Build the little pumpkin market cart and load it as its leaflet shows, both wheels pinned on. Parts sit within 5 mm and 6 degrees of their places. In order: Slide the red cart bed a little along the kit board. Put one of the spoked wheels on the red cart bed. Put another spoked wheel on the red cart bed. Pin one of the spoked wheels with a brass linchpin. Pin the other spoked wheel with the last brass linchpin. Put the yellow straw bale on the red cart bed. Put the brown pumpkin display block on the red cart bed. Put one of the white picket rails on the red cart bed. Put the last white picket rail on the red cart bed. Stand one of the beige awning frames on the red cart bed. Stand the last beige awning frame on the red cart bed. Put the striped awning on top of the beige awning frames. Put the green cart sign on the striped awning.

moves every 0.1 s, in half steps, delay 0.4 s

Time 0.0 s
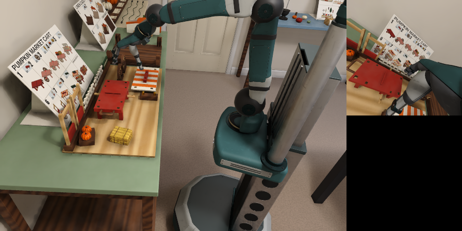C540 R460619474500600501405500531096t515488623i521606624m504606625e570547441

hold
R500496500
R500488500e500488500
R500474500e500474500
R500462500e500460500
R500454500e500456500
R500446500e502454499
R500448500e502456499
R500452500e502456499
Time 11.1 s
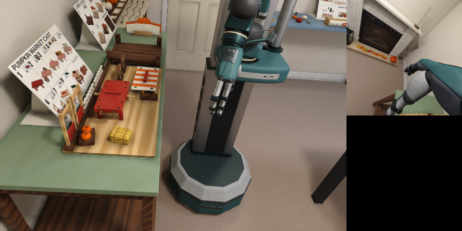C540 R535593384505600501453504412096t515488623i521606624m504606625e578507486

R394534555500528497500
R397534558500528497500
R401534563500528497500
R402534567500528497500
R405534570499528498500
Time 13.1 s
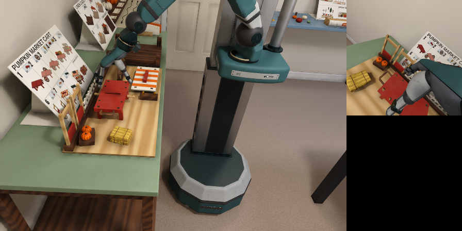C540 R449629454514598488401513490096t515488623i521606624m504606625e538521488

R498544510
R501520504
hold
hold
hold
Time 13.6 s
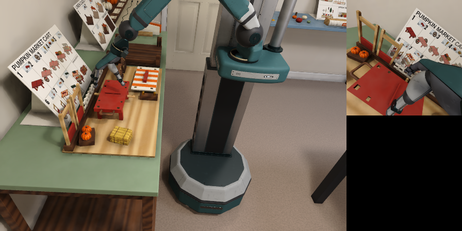C540 R441642469514598486401515503096t515488623i521606624m504606625e528528492

R503522500
R504542502
R508544501
R516530500
R528514499498500501500
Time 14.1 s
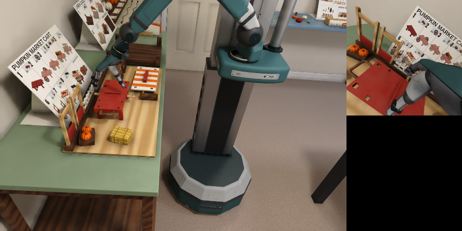C540 R440643469513598486401514502096t515488623i521606624m504606625e527529492

R531502499
R521498500
R506490500
R497470500i500498501m500499500
R497454500
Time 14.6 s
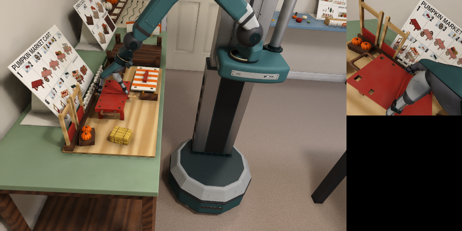C540 R445651469513598486401514502096t515488623i521607624m504607625e525532492

R500462500
Ri500501500
R497498500
hold
R500498500
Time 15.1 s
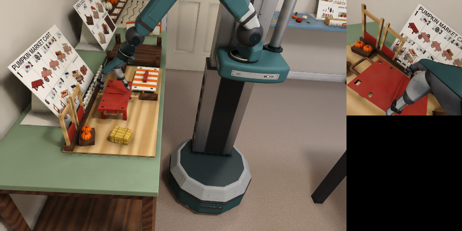C540 R446645469513598485401514502096t515488623i521605624m504606625e528528492

hold
hold
hold
R498496523503500503500t500511501i500488501m500488500
R497490548504500505500
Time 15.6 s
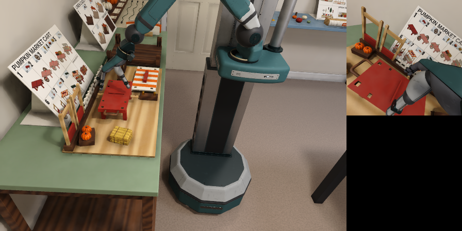C540 R446644469513598486401514502096t515488623i521605625m504606625e529527493

R496488562507500505500t500514501i500488500m500488500
R496488565507500505500t500512500i500491499m500488500
R496488565507498505500t500512500i500489500m500488500
R496486565508498503500t500512500i500488500m500488500
R496486565508500503500t500511500i500488500m500488500
R496488565507500505500t500510500i500488500m500488500
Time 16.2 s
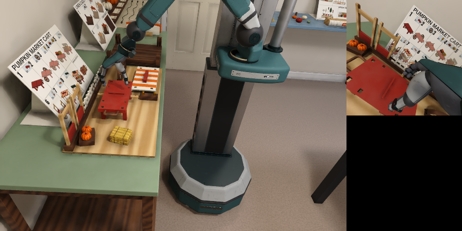C540 R445642477511599488401511503079t515499624i521592626m504595625e530526496

R494488566510500505500t500509500i500488500m500488500
R495488568510498505500t500509500i500495500m500495500
R495488568510500505500t500504500i500496500m500495500
R497488566508500503500t500504500i500498500m500497500
R497488566508500503500t500501500m500499500
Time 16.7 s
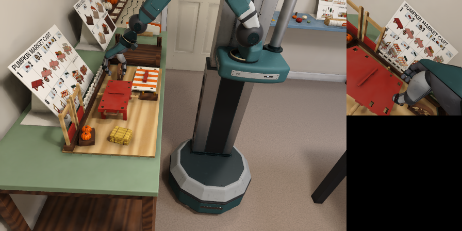C540 R444639493507600495400507503044t515517625i521575625m504576625e532523502

R496488565510500502500t500506499i500495499m500498499
R496488565510500502500t500502500i500498500m500499500
R496490565510500502500t500506499i500496499m500497500
R495504561508500503500t500499500i500502500m500500501
R497520551508500503500t500499500
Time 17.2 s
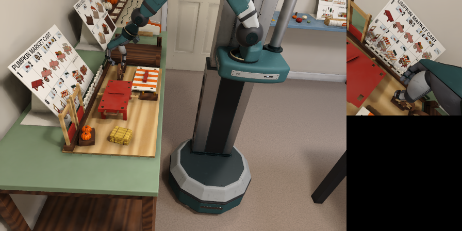C540 R443636510503600503400503503028t515524625i521567626m504568625e534522508

R499538533m500501500
R499546514
R500534503
R500514500
R501502502
